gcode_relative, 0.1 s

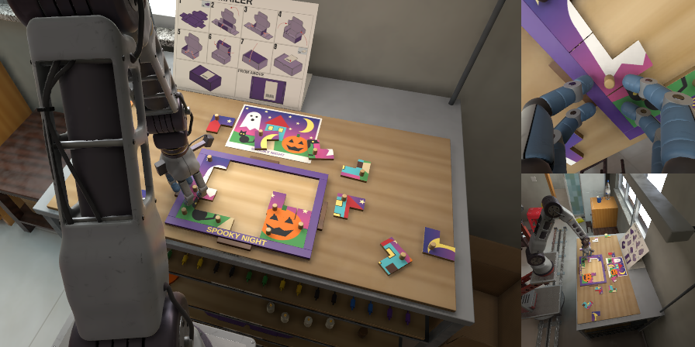R 647 128 922, 1 -2 -100, -59 -81 1, 32, tips 19 -24 147, 18 24 147, -18 23 147, -18 -24 146. Base. Camera 156 -192 1677, 60 17 -78, 26 -97 -1

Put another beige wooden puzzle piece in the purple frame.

G91 G1 X0.1 Y0.0 Z7.4 A0.0 B0.0 C0.0 S32.4
